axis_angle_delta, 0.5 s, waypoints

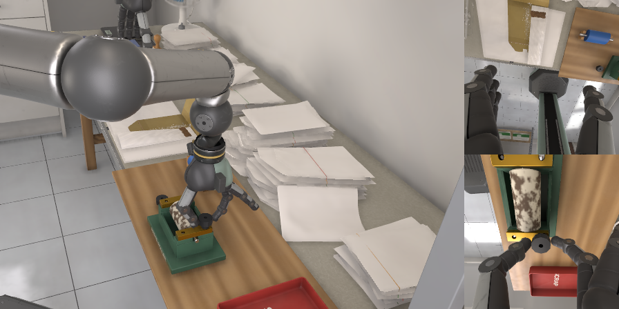R 514 -347 112, -1 0 -100, 100 2 -1, 30, tips 0 -25 145, 23 102 129, 0 22 147, -23 102 129. L 544 133 320, 0 0 -100, 0 -100 0, 126, tips 0 76 145, 23 -74 147, 0 -74 147, -23 -74 147. Base. Camera 174 -1005 726, 43 73 -53, 88 -48 6

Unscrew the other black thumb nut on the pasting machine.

right position: 0.0 0.0 0.1; rotation: 0.01 0.02 1.00 7.5; gripper: 0.9; thumb: 0.0 0.9 -0.3; index: 0.0 -0.6 0.5; middle: 0.0 -1.7 -0.6; ring: 0.0 -0.6 0.5
left position: 0.0 0.0 0.0; rotation: -0.87 -0.49 0.08 0.1
base: 0.0 0.0 0.0
